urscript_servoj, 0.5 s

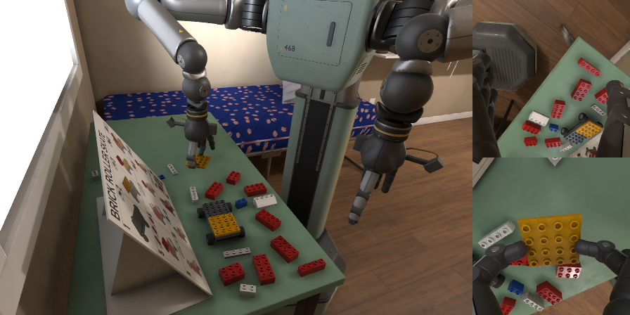R joints 96 39 -117 124 -69 -8 -35, 396 -184 75, -2 -2 -100, -89 -45 2, 50, tips 0 -36 132, 23 90 139, 0 32 131, -23 90 139. L joints 118 64 -123 134 -76 4 -23, 378 298 171, 0 0 -100, 100 -1 0, 126, tips 0 76 145, 23 -74 147, 0 -74 147, -23 -74 147. Torso joints 684. Base. Camera 928 355 530, -70 -51 -50, -62 79 5
servoj([1.6827, 0.6862, -2.0493, 2.1603, -1.2016, -0.1357, -0.6147]) # right
rq_move(154) # right
set_thumb([0.000, -0.036, 0.132]) # right
set_index([0.023, 0.090, 0.139]) # right
set_middle([0.000, 0.032, 0.131]) # right
set_ring([-0.023, 0.090, 0.139]) # right
servoj([2.0642, 1.1084, -2.1500, 2.3437, -1.3268, 0.0658, -0.3962]) # left
rq_move(0) # left
set_thumb([0.000, 0.076, 0.145]) # left
set_index([0.023, -0.074, 0.147]) # left
set_middle([0.000, -0.074, 0.147]) # left
set_ring([-0.023, -0.074, 0.147]) # left
set_torso([0.684])
set_base([0.000, 0.000, 0.0000])

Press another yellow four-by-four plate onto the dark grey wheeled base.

servoj([1.6690, 0.5198, -1.9776, 2.0157, -1.2209, -0.0590, -0.2158]) # right
rq_move(184) # right
set_thumb([0.000, -0.025, 0.128]) # right
set_index([0.023, 0.084, 0.142]) # right
set_middle([0.000, 0.016, 0.125]) # right
set_ring([-0.023, 0.085, 0.141]) # right
servoj([2.0716, 1.1099, -2.1465, 2.3470, -1.3324, 0.0737, -0.3941]) # left
set_torso([0.681])
set_base([0.000, 0.000, 0.0001])
